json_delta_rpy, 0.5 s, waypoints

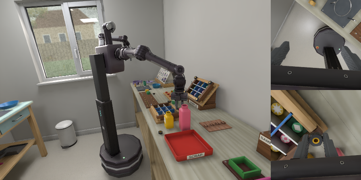R 162 -732 89, -1 0 -100, 38 -92 0, 28. L 443 255 406, 0 0 -100, 0 -100 0, 110. Base. Camera -640 -1281 552, 57 76 -30, 78 -62 -10

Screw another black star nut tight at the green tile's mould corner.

{"right": {"position": {"x": -0.1, "y": -0.2, "z": -11.5}, "rotation": {"roll": 0.4, "pitch": -0.1, "yaw": 0.0}, "grip": 0.15}, "left": {"position": {"x": -0.2, "y": 0.0, "z": 0.1}, "rotation": {"roll": -0.1, "pitch": -0.1, "yaw": 0.0}}, "base": {"forward": -0.1, "left": 0.0, "turn_left": 0.0}}
